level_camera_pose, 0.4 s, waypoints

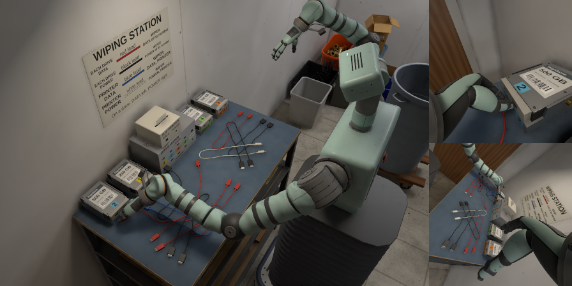R 289 769 1266, -9 98 15, -85 0 -53, 81, tips 13 -10 103, 18 89 104, 3 90 105. L -334 1092 716, -50 80 33, 55 0 83, 5, tips 19 -27 106, 13 -52 104, 5 -37 60. Base. Camera 1132, 0 71 70, 100 0 0
R572692567491598515415500447081t500500500i500500500m500500500 L416773429450580533555500583005t500500500i500500500m500500500 B500500500

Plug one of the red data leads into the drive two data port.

R572692566491598515415500447081 L416774429449579533555500584004t494499498i495500499m500500502
